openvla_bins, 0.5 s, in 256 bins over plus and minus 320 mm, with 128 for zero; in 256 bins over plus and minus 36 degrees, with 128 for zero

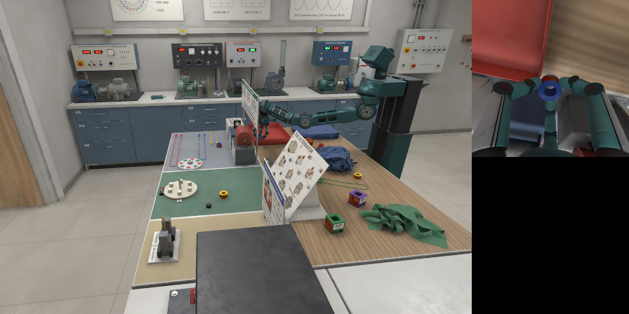R 166 -147 1876, -15 88 44, -19 41 -89, 34, tips 0 -26 152, 21 12 152, -22 13 152. Base. Camera 752, -1 -91 -42

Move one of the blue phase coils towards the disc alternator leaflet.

127 122 133 116 181 177 33 128 128 128 128 128 128 128 128 128 128 128 128
